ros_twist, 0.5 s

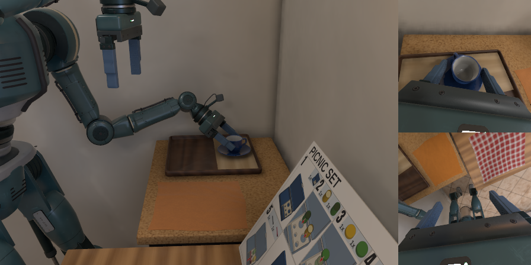R 407 -81 381, 0 0 -100, 0 -100 0, 110. L 575 390 52, 79 -8 -61, -10 -100 0, 79. Camera 719 -799 549, -20 91 -36, 98 21 -2

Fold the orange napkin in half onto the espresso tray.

right_twist: {linear: {x: 0.060, y: 0.019, z: -0.132}, angular: {x: 0.11, y: 0.04, z: -0.59}}
right_gripper: {position: 0.068}
left_twist: {linear: {x: -0.075, y: -0.016, z: 0.074}, angular: {x: 0.14, y: 0.05, z: -0.09}}
left_gripper: {position: 0.079}
